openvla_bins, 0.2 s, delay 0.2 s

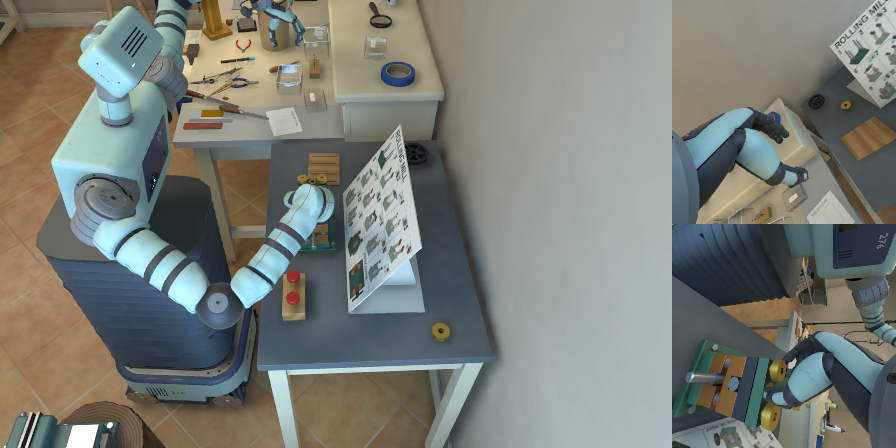R -80 -37 1293, 31 22 93, -82 -43 37, 23, tips 13 15 104, 13 64 105, 5 37 62. L -138 -505 1413, 0 65 76, -99 11 -9, 48, tips 13 -9 104, 17 -69 106, 4 -70 105. Base. Camera 1113, 0 -66 -75

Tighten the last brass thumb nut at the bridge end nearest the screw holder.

125 128 129 125 127 127 69 128 128 128 128 128 128 128 128 128 128 128 128 128 128 128 153 128 128 128 128 128 128 128 128 128 128 128 128
